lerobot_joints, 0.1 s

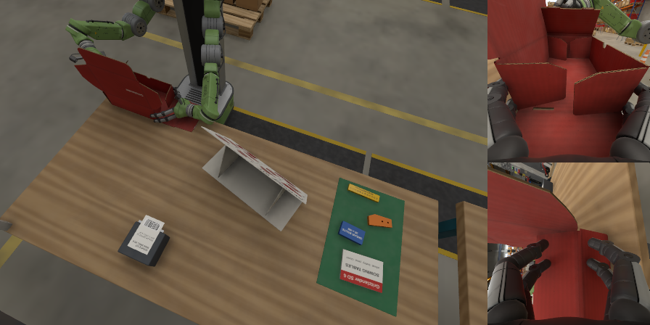R joints 13 -12 69 63 88 -100 140, 616 -104 914, 54 73 -41, 1 -50 -87, 60, tips 18 -38 146, 18 38 147, -18 38 146, -18 -39 146. L joints 21 25 42 17 132 -142 46, 584 145 831, -1 -98 -19, -100 1 0, 126, tips 19 93 131, 18 -90 137, -18 -89 138, -18 94 135. Torso joints 538. Base. Camera 1162 740 1716, -43 -12 -89, -36 93 4
{"right_j1.pos": 12.6, "right_j2.pos": -12.2, "right_j3.pos": 68.9, "right_j4.pos": 62.9, "right_j5.pos": 87.7, "right_j6.pos": -100.1, "right_j7.pos": 140.2, "right_grip.pos": 47, "right_thumb_x.pos": 18.5, "right_thumb_y.pos": -37.9, "right_thumb_z.pos": 146.4, "right_index_x.pos": 18.4, "right_index_y.pos": 37.7, "right_index_z.pos": 147.0, "right_middle_x.pos": -18.4, "right_middle_y.pos": 38.1, "right_middle_z.pos": 146.5, "right_ring_x.pos": -18.4, "right_ring_y.pos": -38.7, "right_ring_z.pos": 146.4, "left_j1.pos": 21.0, "left_j2.pos": 25.5, "left_j3.pos": 42.2, "left_j4.pos": 16.9, "left_j5.pos": 132.0, "left_j6.pos": -142.4, "left_j7.pos": 45.7, "left_grip.pos": 100, "left_thumb_x.pos": 18.6, "left_thumb_y.pos": 93.4, "left_thumb_z.pos": 131.5, "left_index_x.pos": 18.4, "left_index_y.pos": -89.8, "left_index_z.pos": 136.8, "left_middle_x.pos": -18.4, "left_middle_y.pos": -88.6, "left_middle_z.pos": 137.7, "left_ring_x.pos": -18.4, "left_ring_y.pos": 93.7, "left_ring_z.pos": 134.9, "t1.pos": 537.7, "forward.pos": 0.0, "left.pos": 0.0, "turn_left.pos": 0.0}

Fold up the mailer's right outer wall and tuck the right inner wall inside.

{"right_j1.pos": 7.2, "right_j2.pos": -11.5, "right_j3.pos": 71.5, "right_j4.pos": 63.9, "right_j5.pos": 75.6, "right_j6.pos": -103.7, "right_j7.pos": 142.7, "right_grip.pos": 47, "right_thumb_x.pos": 18.5, "right_thumb_y.pos": -38.2, "right_thumb_z.pos": 146.8, "right_index_x.pos": 18.4, "right_index_y.pos": 38.1, "right_index_z.pos": 147.2, "right_middle_x.pos": -18.4, "right_middle_y.pos": 37.8, "right_middle_z.pos": 146.7, "right_ring_x.pos": -18.4, "right_ring_y.pos": -39.2, "right_ring_z.pos": 146.7, "left_j1.pos": 20.9, "left_j2.pos": 26.0, "left_j3.pos": 41.5, "left_j4.pos": 16.6, "left_j5.pos": 132.3, "left_j6.pos": -142.7, "left_j7.pos": 45.1, "left_grip.pos": 100, "left_thumb_x.pos": 18.5, "left_thumb_y.pos": 87.6, "left_thumb_z.pos": 134.7, "left_index_x.pos": 18.4, "left_index_y.pos": -68.0, "left_index_z.pos": 147.0, "left_middle_x.pos": -18.4, "left_middle_y.pos": -54.0, "left_middle_z.pos": 150.0, "left_ring_x.pos": -18.4, "left_ring_y.pos": 40.0, "left_ring_z.pos": 151.7, "t1.pos": 537.4, "forward.pos": 0.1, "left.pos": 0.0, "turn_left.pos": 0.0}
